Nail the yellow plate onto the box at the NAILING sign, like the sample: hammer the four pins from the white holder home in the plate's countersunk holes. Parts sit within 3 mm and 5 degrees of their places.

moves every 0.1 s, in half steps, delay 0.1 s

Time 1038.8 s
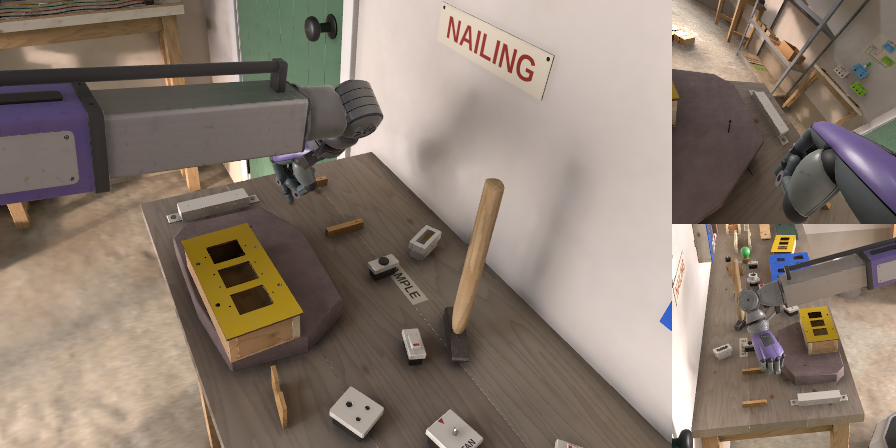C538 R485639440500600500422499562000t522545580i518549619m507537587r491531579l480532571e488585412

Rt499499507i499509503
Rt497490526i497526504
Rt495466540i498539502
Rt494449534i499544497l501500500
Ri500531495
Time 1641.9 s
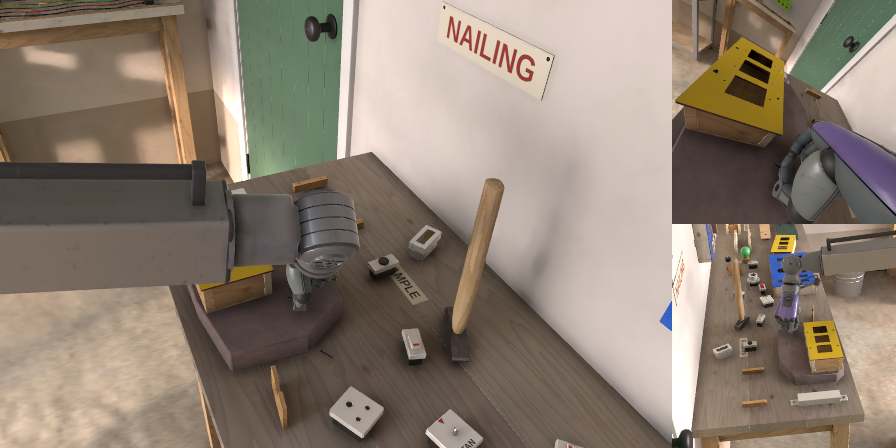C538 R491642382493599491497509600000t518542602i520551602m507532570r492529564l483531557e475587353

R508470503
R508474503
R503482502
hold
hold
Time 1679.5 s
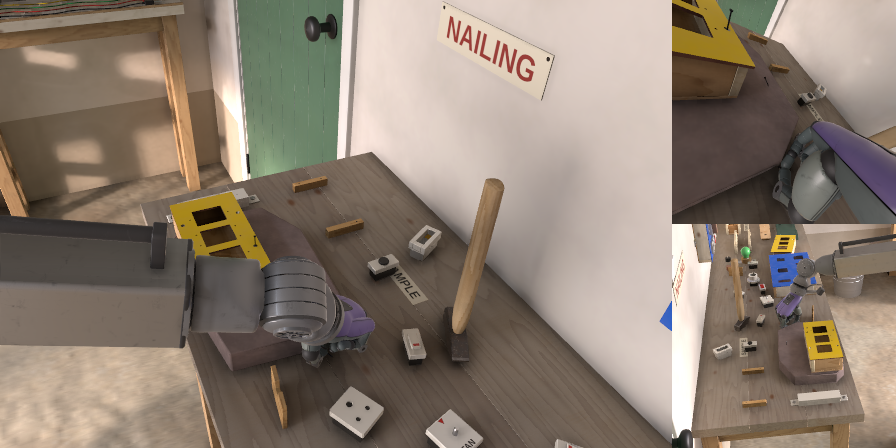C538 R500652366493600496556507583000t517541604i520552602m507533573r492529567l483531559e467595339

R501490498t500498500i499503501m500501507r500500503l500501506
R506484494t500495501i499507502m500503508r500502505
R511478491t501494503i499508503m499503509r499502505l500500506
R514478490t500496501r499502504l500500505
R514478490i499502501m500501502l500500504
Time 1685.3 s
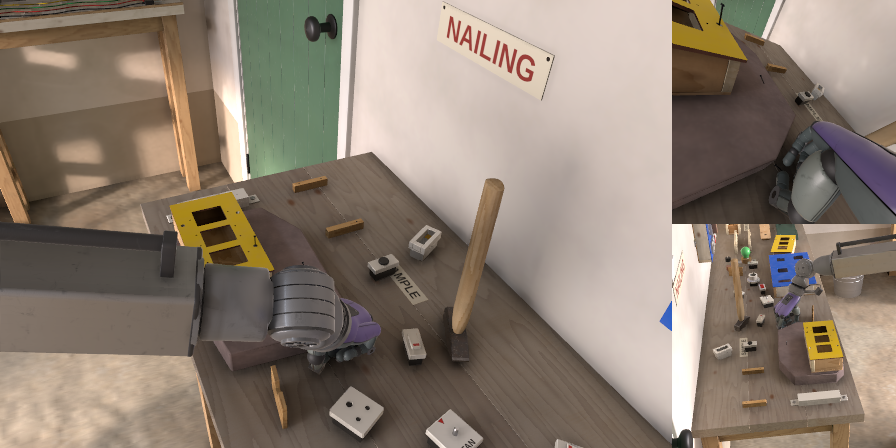C538 R502653366493600499556505583000t518536604i519560604m506536587r491531578l482532570e469596337

Rt501509495i502491495l502499496
R498500499t501508496m500498496r500499496l502499496
Rt500505498i500496498m500498496r500499496l502499496
R498500499t499495503i499505503m500502504r500501503l499501504
R498502499i499505503m500501503r500501503l499502505
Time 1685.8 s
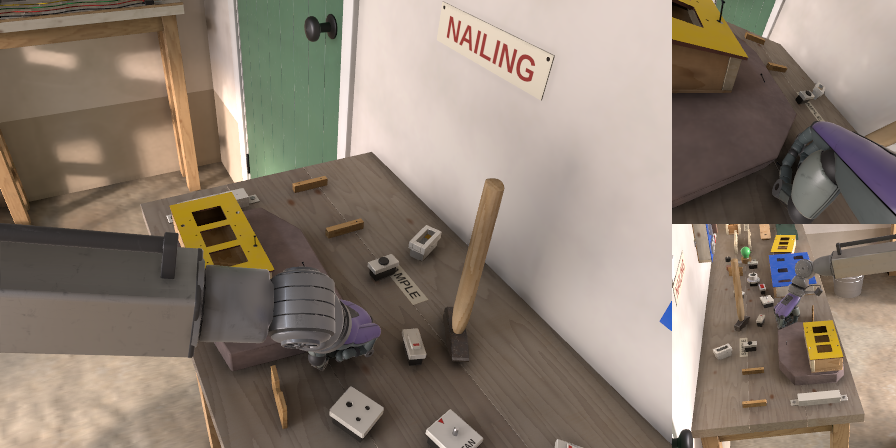C538 R502653366492600499556505583000t518543601i520554601m506533581r491530574l483531565e469597337

R498504499
Rt500497502m500501502r500500501
Ri499504503
Rt500497503l500500501
Rm500501501
Rt500496503i499505504
Rt500496503
R498504499i498505504
Rt500496503i498506504
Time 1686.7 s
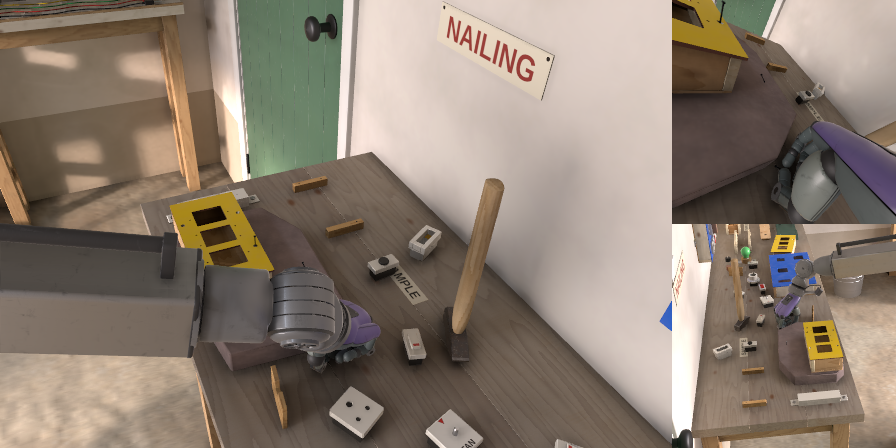C538 R502653366493600499556505583000t517539603i519557602m506536587r491531579l482532570e469597337

Rt500499502i499502502
R498504499t500503501i500497500
hold
R500504500t500504501i500496500
R500502500t500502501i500498500
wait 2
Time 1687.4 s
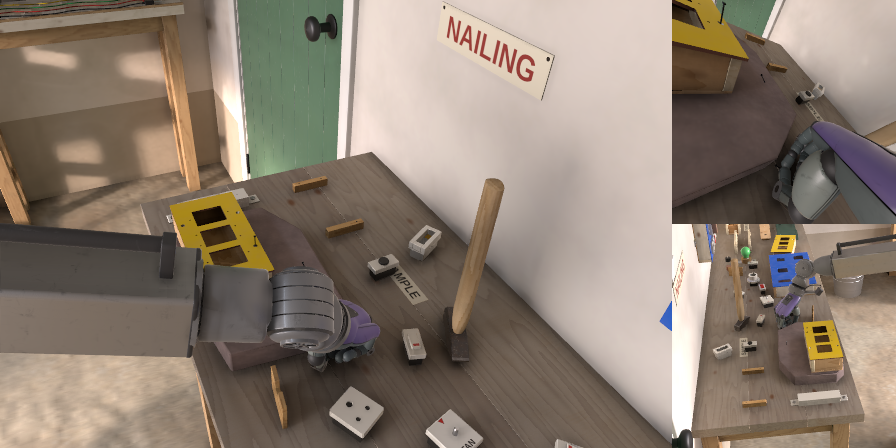C538 R502653366493600499556505583000t517542603i520554603m506536587r491531579l482532570e469597337

Rt500502500
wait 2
Rt501499500i501498499r500500499
Rt501501498i501496497m500499496r500499496l501499497
Rt501502498i501495497m500498496l502499496
Rm500498496r500499496
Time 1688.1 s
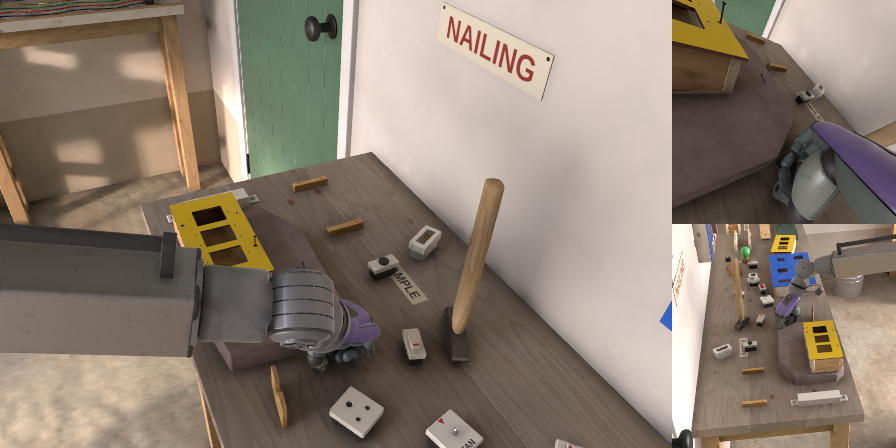C538 R502653366492600499556505583000t517542603i520553602m506536586r491531578l482532570e469597337

Rm500498496r500499496l502500496
R498502499t501503499m500498496r500499496l501499496
Rm500499496r500499496l501499496
Rm500499496r500499496l501499496
Rm500499496r500499496
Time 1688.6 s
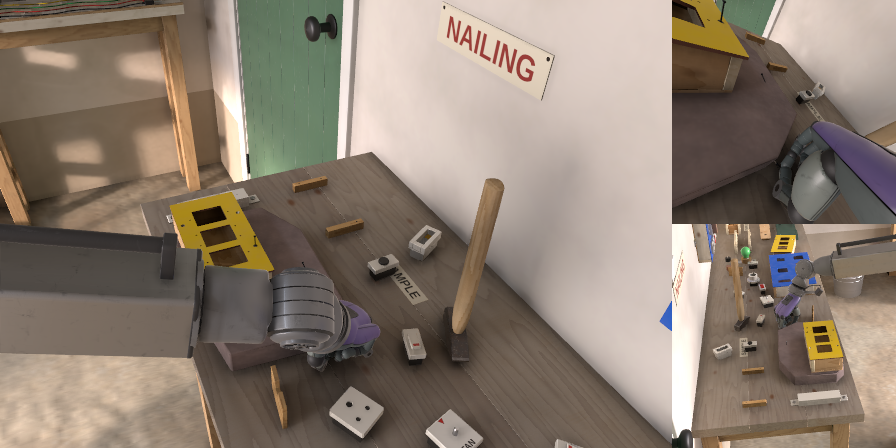C538 R502653366492600499556505583000t518542602i520551602m506533579r492529572l483530563e469597337

Rm500499496r500499496l500501499
Rr500500497
hold
hold
R498504499
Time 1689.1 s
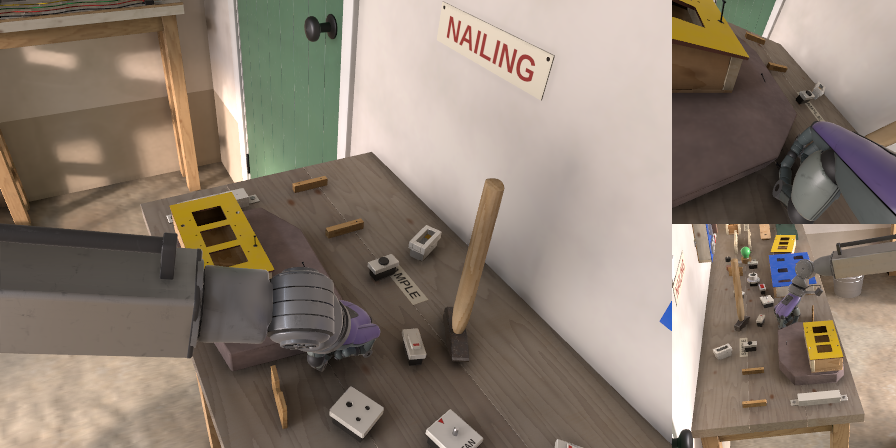C538 R502653366493600499556505583000t518542602i520551601m507532575r492529568l483531560e469597337

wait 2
R501502498500496500500
R506502499500490500500
R512502496500480500500
R519502496500470500500
R522502495500464500500
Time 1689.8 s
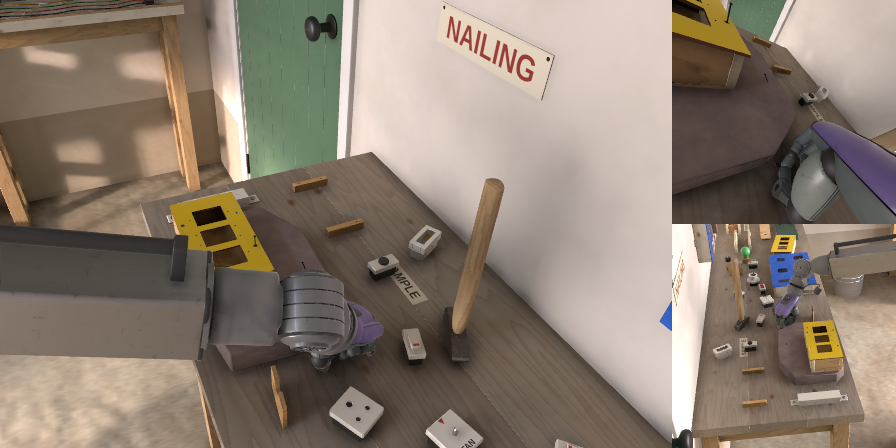C538 R503653365493600498548505588000t518542602i520551601m507532575r492529568l483531560e472597337

R520502494500464500500
R518502495500462500500
R518502495500462500500
R518502495500462500500
R515502495500462500500
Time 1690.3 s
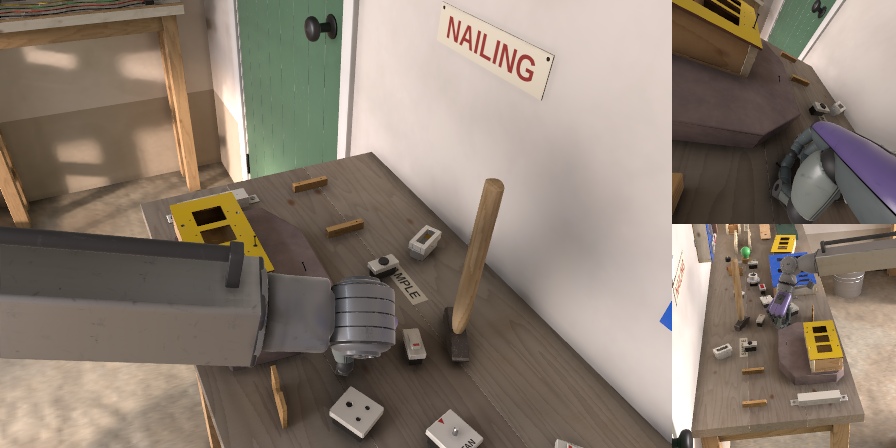C538 R508653364494600496518505598000t518542602i520551601m507532575r492529568l483531560e484597335

R513502494500462500500
R513502494502462501500
R512502496502466501500
R509500497500472500500
R507502497500482500500
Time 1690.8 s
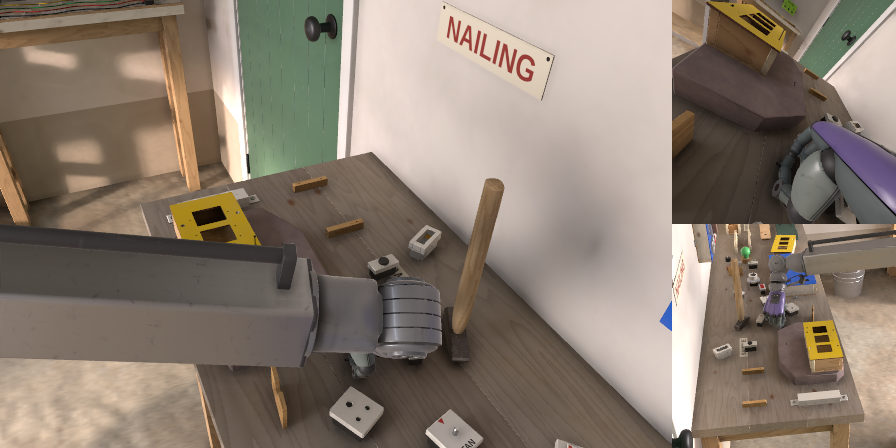C538 R511653364496600495488505599000t518542602i520551601m507532575r492529568l483531560e495598336

hold
R501502498500498500500
hold
hold
R500500500500496500500
R500500500500486500500
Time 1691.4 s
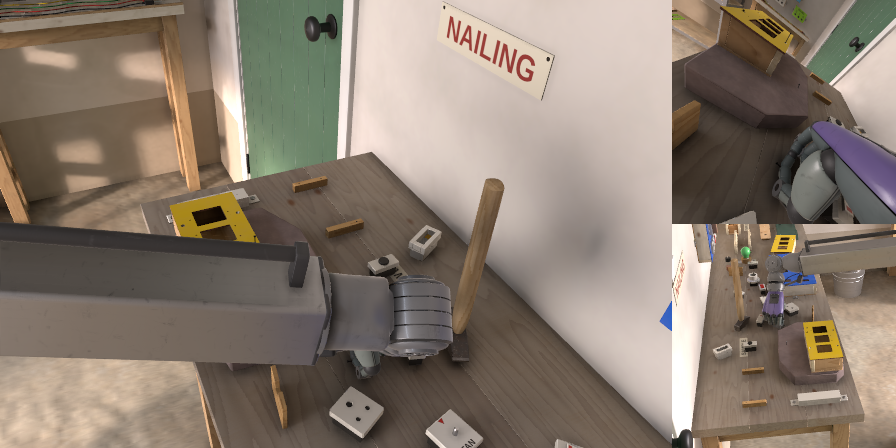C538 R512653363496600494482505598000t518542602i520551601m507532575r492529568l483531560e498598336

R500502500500480500500
R498500499500478500500
R498500499500482500500
R498500499
hold
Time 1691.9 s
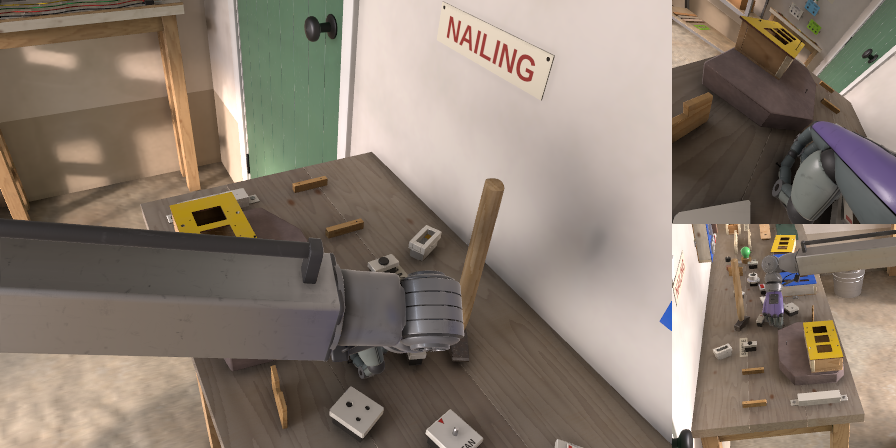C538 R512653364497600494468505595000t518542602i520551601m507532575r492529568l483531560e501598338

hold
R498498499t499501500i500499500
Rt501500500i501500500r499500500l501500500
Rt500499500i500501500r499500500l501500500
R498496499r501500500l500500501
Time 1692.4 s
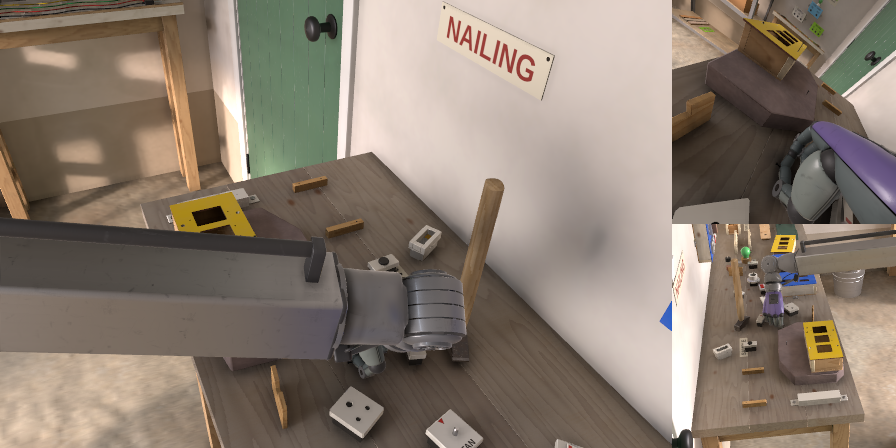C538 R512653364497600494467505594000t518542602i521551602m507532574r492529568l483531560e501598338

Rt500498501i500502500r501500500l500500501
Rt500497501i499503501m500500502r500500501l500500502
R500496500t500493502i499507502m500502507r499500503l499501504
Rm500503509r499502505l499501505
Rt499497501i499505502m500501504r500502506l500501505
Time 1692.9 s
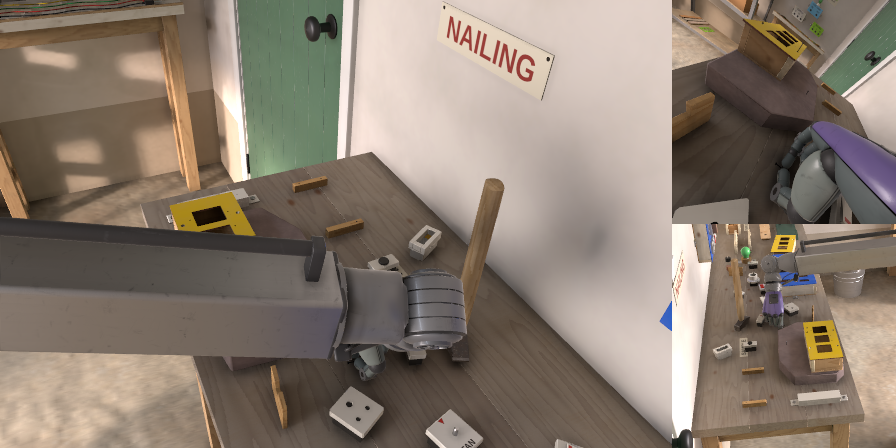C538 R512653364497600494467505594000t518537604i520557603m507533579r492529571l482531562e501597338

R498496499m500501503r500502505l500501504
R498496499i499502501m500501503r500501504l500501505
R498496499i499502501l500500505
R498496499m500501503
Rm500501502
hold
Ri500499500
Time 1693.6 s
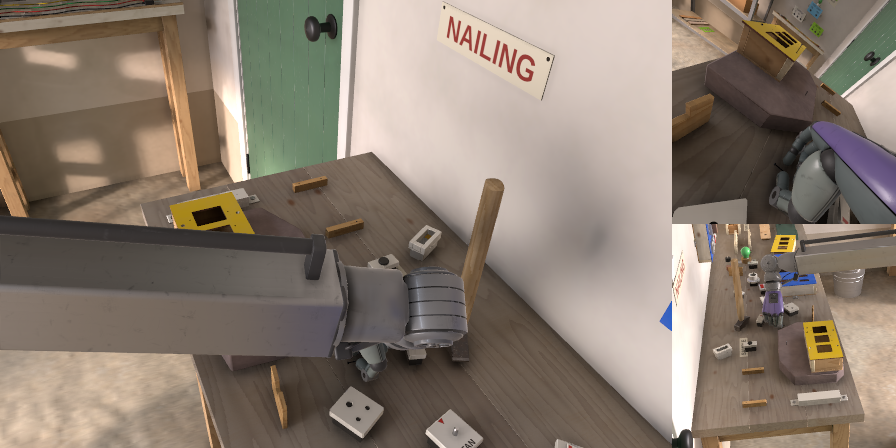C538 R512652364497600494467505594000t517535604i518561605m507536586r492531578l482532570e502597338

Rl500501500
R497490501500504500500
R493480503500512500500
R491466503500522500500
R488458504500532500500
R488456504501538498500
R490464501502540497500
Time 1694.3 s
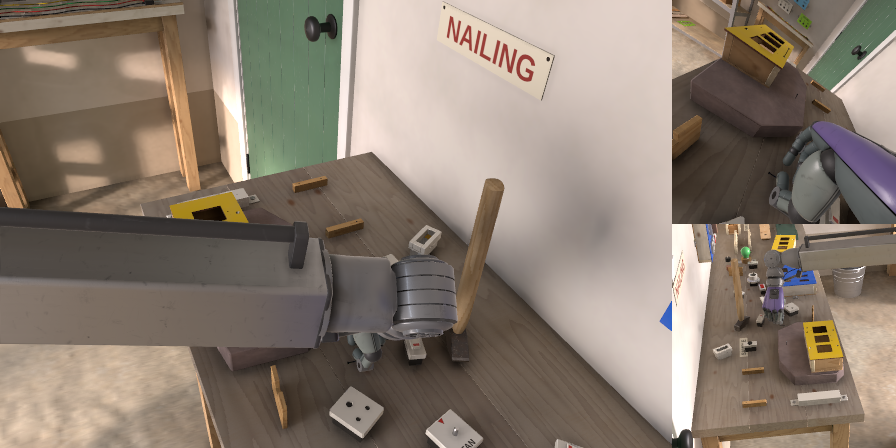C538 R511647364496600494481505598000t517535604i519560605m507536586r492531578l482533570e497592337

R494472498502540497500
R497476498502540497500
R497478498503540495500
R495478497503540495500
R495478497503542495500
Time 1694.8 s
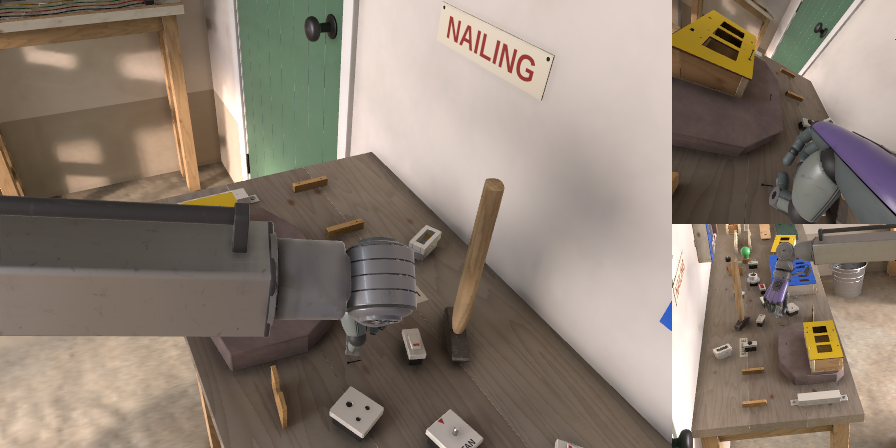C538 R510640365497600497515503599000t517535604i519560605m507536586r492531578l482533570e486586335

R497478498503540495500
R497482498502540497500
R498488499499540497500
R498494499498542499500
R497496501501542498500
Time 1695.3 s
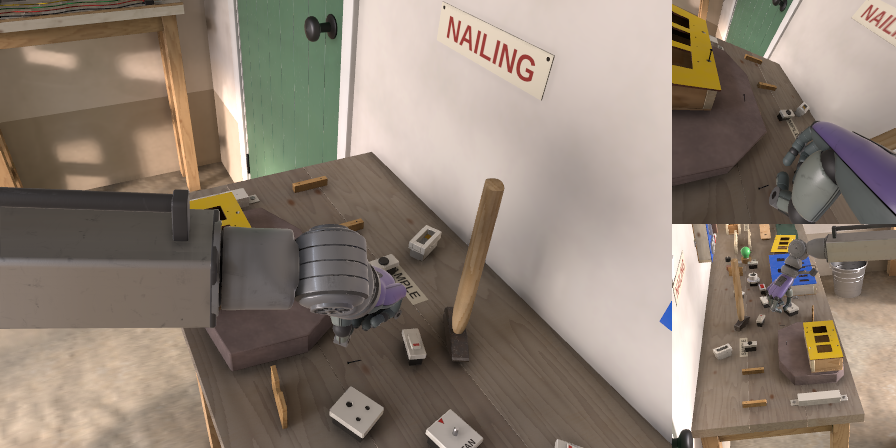C538 R509636364499600499549501587000t517535604i519560605m507536586r492531578l482533570e475583335

R497496501501540498500
R498496499498540499500
R498498499498540499500
R498498499500540500500
R498498499500540500500
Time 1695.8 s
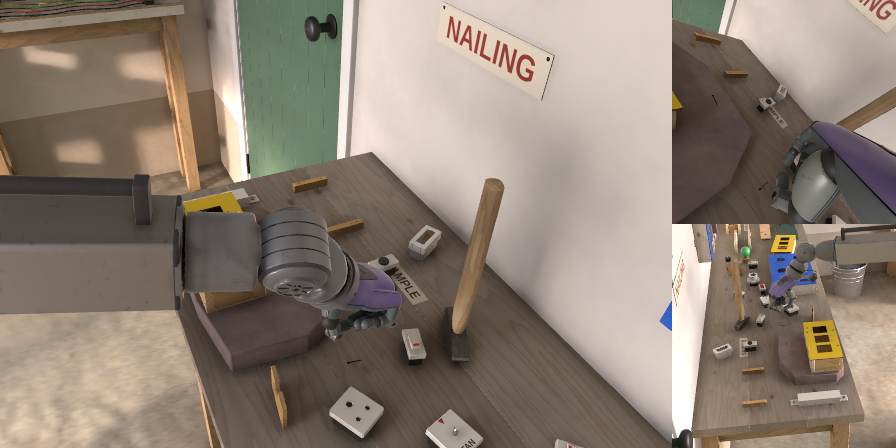C538 R509636364499600499576501565000t517535604i519560605m507536586r492531578l482533570e466582339

R498496499498542499500
R498496499499542497500
R497496501499540497500
R498498499500540500500
R498498499500540500500
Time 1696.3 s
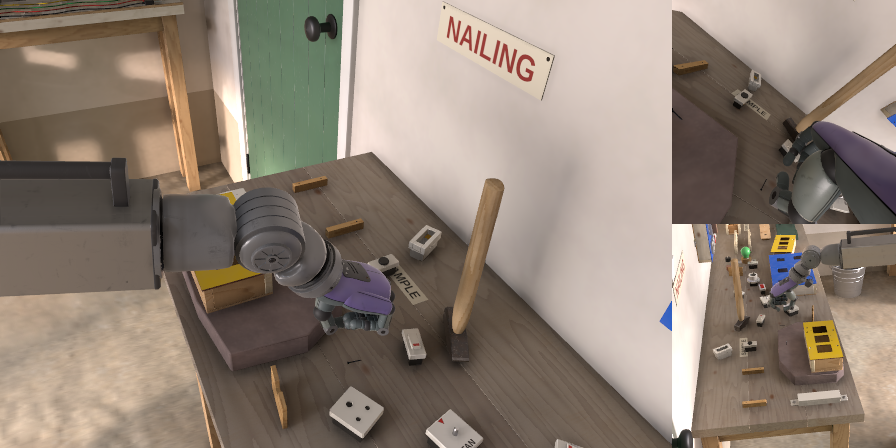C538 R509635364500600500594500534000t517535604i519560605m507536586r492531578l482533570e460582346

R500498500500542500500
R498496499498542499500
R498496499498542499500
R498496499500542500500
R498498499500542500500
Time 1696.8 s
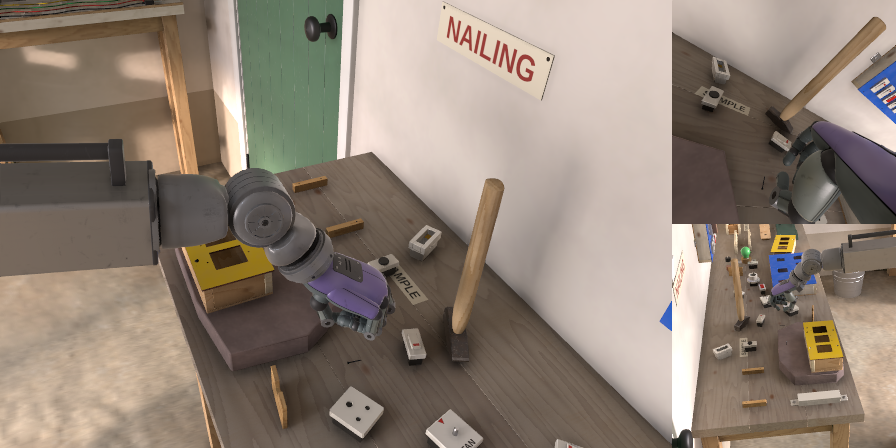C538 R509635364500600499600500500000t517535604i519560605m507536586r492531578l482533570e457582354

R498500499502540501500
R498502499503540499500
R499502497503540499500
R499500497503540499500
R499500497503542499500
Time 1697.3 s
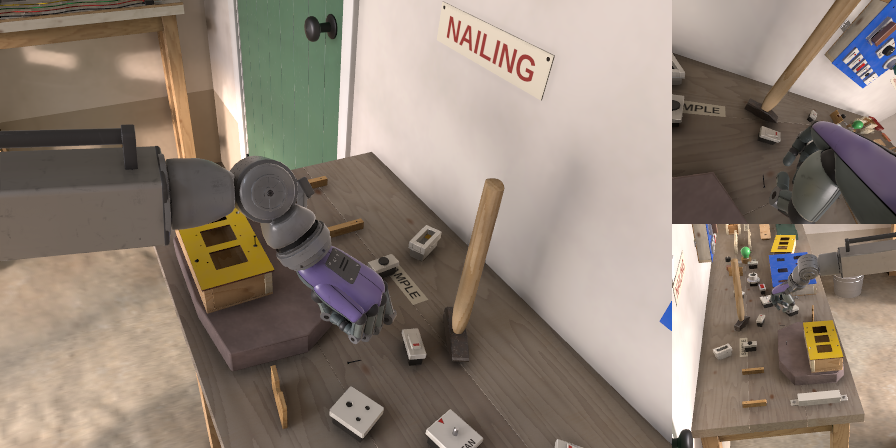C538 R509635364500600501594501465000t517535604i519560605m507536586r492531578l482533570e458582361

R498500496503542499500
R498502496503540499500
R498502499503540502500
R498502499503540502500
R499500497504540501500
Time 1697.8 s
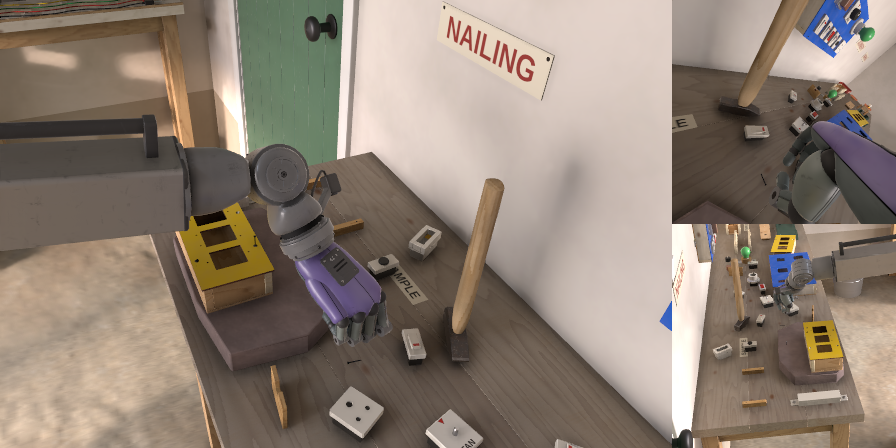C538 R509636364501600504576502435000t517535604i519560605m507536586r492531578l482533570e462583368

R498500496503540499500
R498500496503542499500
R498502496503540499500
R499502497504540501500
R498502499503540502500
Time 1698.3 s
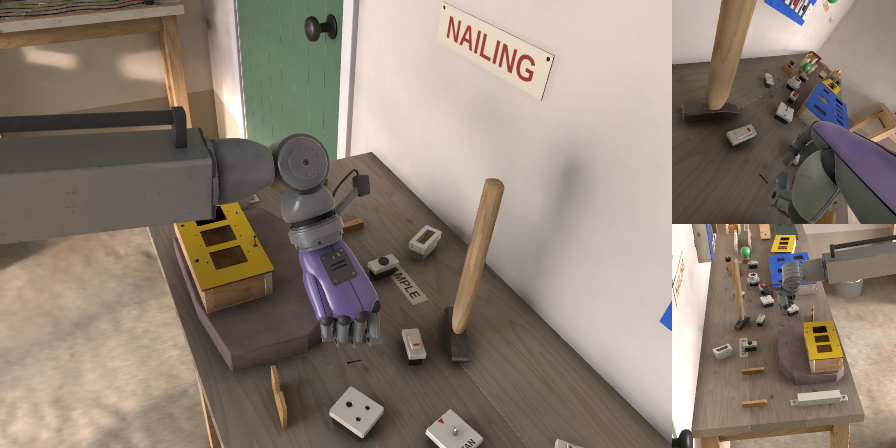C538 R509637364503600507549504413000t517535604i519560605m507536586r492531578l482533570e467583373

R498500499503542502500
R497500498503540499500
R498500496503536499500
R498500496502530501500
R499500497502520501500
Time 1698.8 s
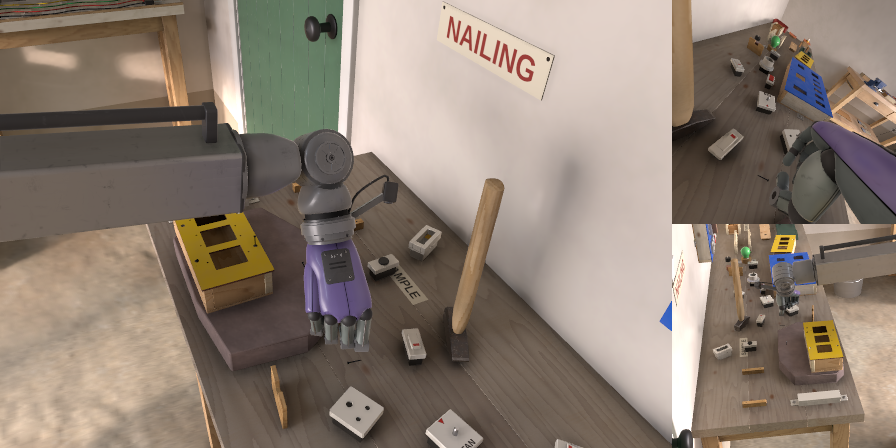C538 R509638364506600508516507402000t517535604i519560605m507536586r492531578l482533570e474583376

hold
hold
hold
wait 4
R498508499500496500500
R497522501500490500500
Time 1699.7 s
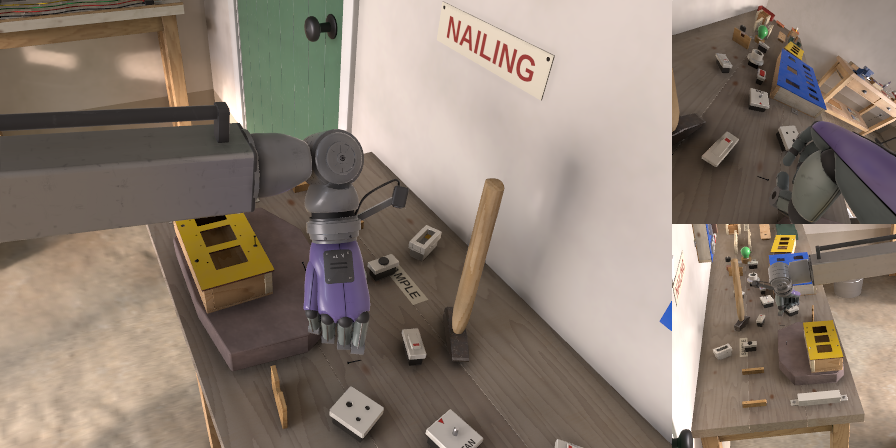C538 R509638363506599508507508401000t517535604i519560605m507536586r492531578l482533570e477583377

R497538501500484500500
R497544501500482500500
R497542501500482500500
R497530501501486498500
R497516501
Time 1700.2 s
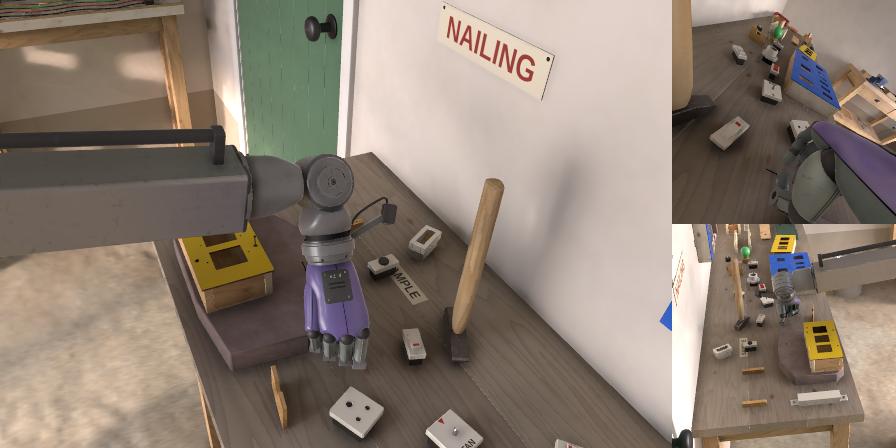C538 R508647364505600509519508402000t517535604i519560605m507536586r492531578l482533570e474591376

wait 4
R499498497
hold
hold
hold
R499504497
R501510496
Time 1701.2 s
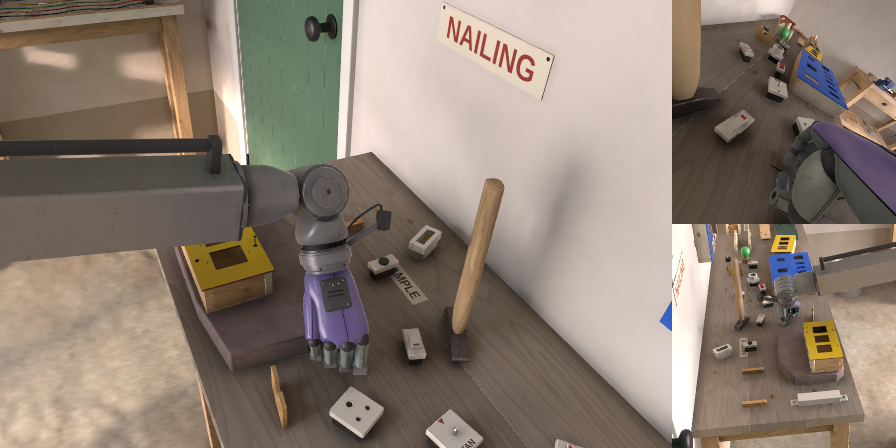C538 R508649364505599509522508403000t517535604i519560605m507536586r492531578l482533570e473593376

R499512494
R499512494
hold
R499502497
hold
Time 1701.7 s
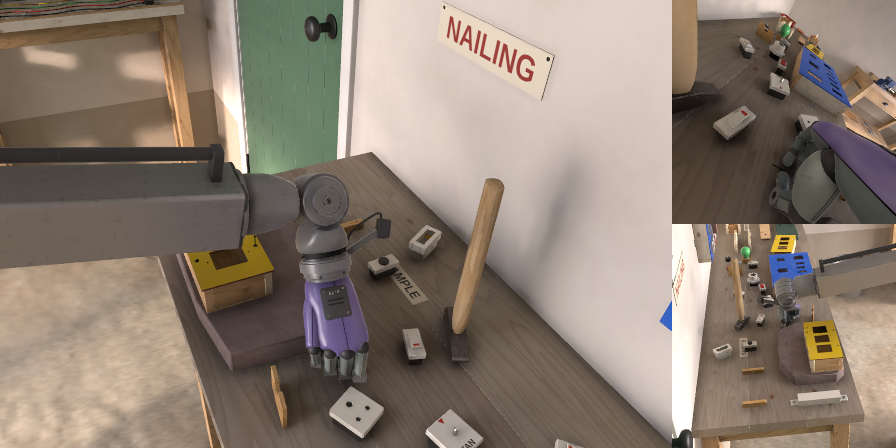C538 R509652363505599509522508403000t517535604i519560605m507536586r492531578l482533570e473596375

hold
hold
R498498496
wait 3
R498500499
R498504499
R498506499
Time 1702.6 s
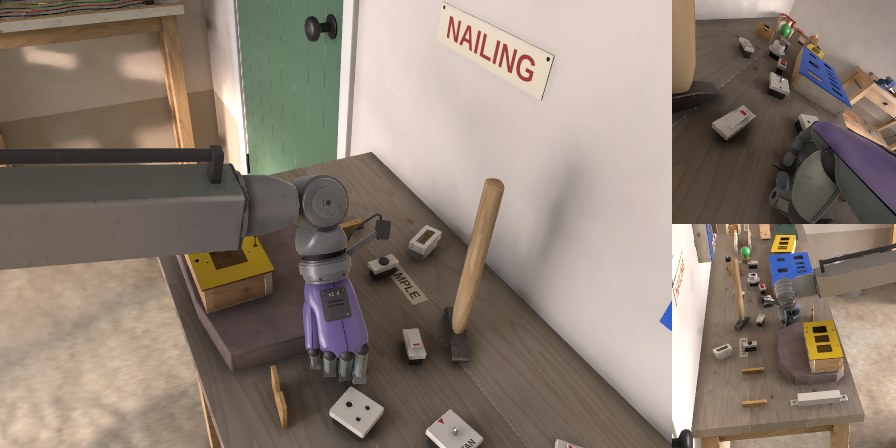C538 R508652363505599509522508403000t517535604i519560605m507536586r492531578l482533570e473596375

R498506499
hold
Ri500501501
R500504500
hold
Ri499502502
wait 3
Ri499503503
R498502499
hold
hold
Ri499504503
hold
hold
Rt501502500i500501501
R498504499t501503498i501498499r500500499
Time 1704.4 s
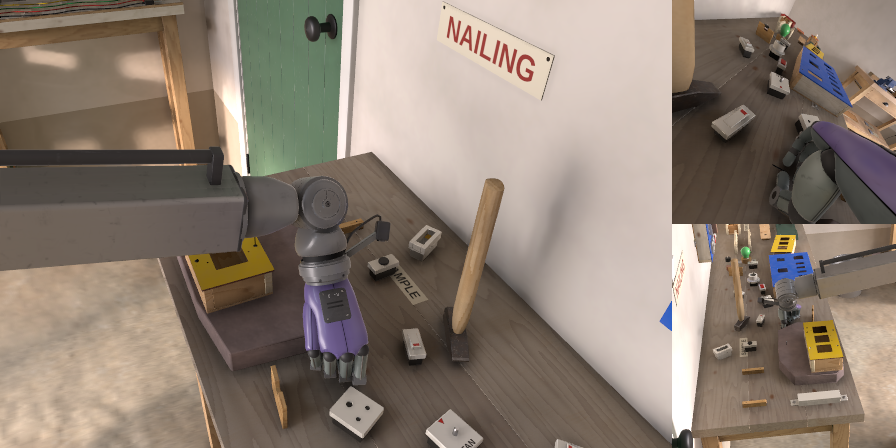C538 R508653363505599509522508403000t517535604i519559604m507536586r492531578l482533570e473596375

Rt501506496i501494497m500499496r500499496l501499497
R500504500t501509495i502491496m500498496l502499496
R500502500i501493497m500498496r500499496
R498502499t499497503i499504503m500501504r500501502l500501502
R498502499i499505503l500500504
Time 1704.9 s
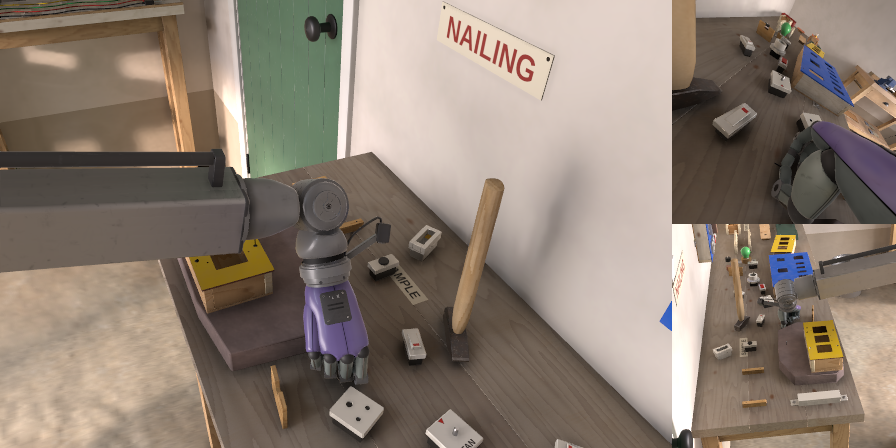C538 R509654363505599509522508403000t518542601i520553601m507534582r492530575l483531566e473597375

R498504499i499505503
Ri499505503l500500502
Rt500497503l500501501
Rt500496504i498506504
R498506499t500495504
Ri498507504
R498506499t500494504i498507505
Ri498508505
hold
Rt500495504i498508505
hold
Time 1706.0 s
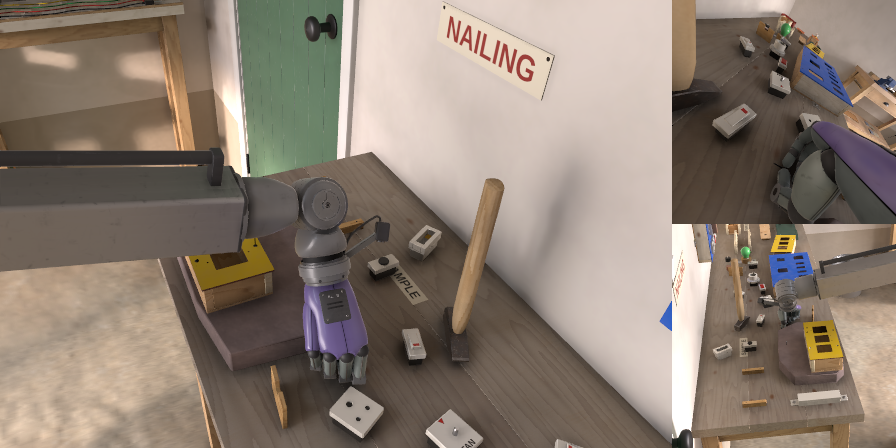C538 R508653363505599509523508403000t518538603i519556602m507536587r492532578l482532570e473597375

Ri497508505
Ri497509506
hold
Rt500498502i499503503
R499506497t500503500i500497500
hold
Rt500504500i501496499
R498504499
Rt500502501i500499500
